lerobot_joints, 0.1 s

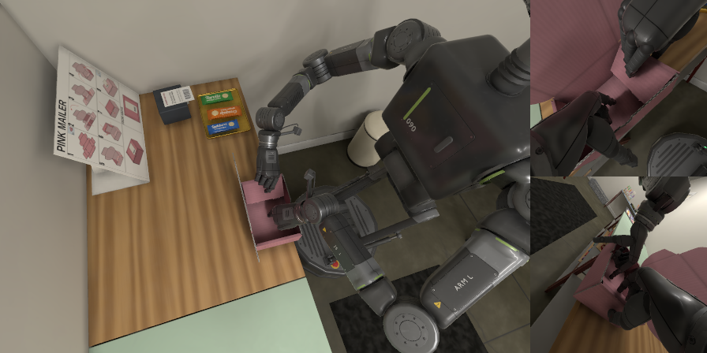R joints 24 41 -41 105 75 -52 -61, 414 -109 856, 30 17 -94, 4 98 19, 21, tips 16 24 124, 15 75 125, 7 44 72, -10 40 64, -22 39 58. L joints 56 29 -89 107 37 -67 74, 369 8 825, -26 -11 -96, -94 25 23, 73, tips 15 12 123, 16 -108 123, 7 -44 74, -10 -40 66, -22 -39 60. Torso joints 360. Base. Camera 561 226 1665, -17 -40 -90, -96 29 6
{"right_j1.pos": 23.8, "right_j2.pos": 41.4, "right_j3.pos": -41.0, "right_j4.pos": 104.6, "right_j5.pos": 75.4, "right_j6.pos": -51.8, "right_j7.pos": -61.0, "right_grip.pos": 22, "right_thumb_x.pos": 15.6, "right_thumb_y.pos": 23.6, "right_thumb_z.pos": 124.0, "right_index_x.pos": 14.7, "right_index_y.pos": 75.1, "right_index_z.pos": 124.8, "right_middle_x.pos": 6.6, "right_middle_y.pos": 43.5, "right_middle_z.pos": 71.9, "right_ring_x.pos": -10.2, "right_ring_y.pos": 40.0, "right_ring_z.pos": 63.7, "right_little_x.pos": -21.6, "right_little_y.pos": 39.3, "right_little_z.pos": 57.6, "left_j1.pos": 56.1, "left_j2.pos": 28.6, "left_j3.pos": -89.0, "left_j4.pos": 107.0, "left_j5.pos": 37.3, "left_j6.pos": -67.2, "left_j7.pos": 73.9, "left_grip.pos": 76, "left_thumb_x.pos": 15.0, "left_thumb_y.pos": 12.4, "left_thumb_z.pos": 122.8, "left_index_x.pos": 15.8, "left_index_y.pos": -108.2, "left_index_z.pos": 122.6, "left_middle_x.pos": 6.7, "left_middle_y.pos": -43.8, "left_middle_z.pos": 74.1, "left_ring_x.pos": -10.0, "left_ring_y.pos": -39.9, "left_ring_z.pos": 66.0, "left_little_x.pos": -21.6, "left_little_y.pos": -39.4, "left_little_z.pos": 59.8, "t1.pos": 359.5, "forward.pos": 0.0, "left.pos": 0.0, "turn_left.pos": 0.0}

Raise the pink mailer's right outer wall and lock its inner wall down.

{"right_j1.pos": 27.3, "right_j2.pos": 40.3, "right_j3.pos": -44.4, "right_j4.pos": 106.1, "right_j5.pos": 66.3, "right_j6.pos": -57.3, "right_j7.pos": -53.3, "right_grip.pos": 17, "right_thumb_x.pos": 15.1, "right_thumb_y.pos": 24.9, "right_thumb_z.pos": 123.6, "right_index_x.pos": 15.5, "right_index_y.pos": 69.0, "right_index_z.pos": 124.2, "right_middle_x.pos": 6.5, "right_middle_y.pos": 43.5, "right_middle_z.pos": 71.2, "right_ring_x.pos": -9.7, "right_ring_y.pos": 41.0, "right_ring_z.pos": 63.0, "right_little_x.pos": -21.4, "right_little_y.pos": 39.2, "right_little_z.pos": 57.2, "left_j1.pos": 56.0, "left_j2.pos": 27.6, "left_j3.pos": -89.5, "left_j4.pos": 104.2, "left_j5.pos": 41.5, "left_j6.pos": -67.0, "left_j7.pos": 71.6, "left_grip.pos": 74, "left_thumb_x.pos": 14.9, "left_thumb_y.pos": 11.5, "left_thumb_z.pos": 122.8, "left_index_x.pos": 19.2, "left_index_y.pos": -106.6, "left_index_z.pos": 123.4, "left_middle_x.pos": 6.6, "left_middle_y.pos": -43.8, "left_middle_z.pos": 74.1, "left_ring_x.pos": -10.0, "left_ring_y.pos": -39.8, "left_ring_z.pos": 65.9, "left_little_x.pos": -21.5, "left_little_y.pos": -39.4, "left_little_z.pos": 59.9, "t1.pos": 358.9, "forward.pos": 0.0, "left.pos": -0.1, "turn_left.pos": 0.0}
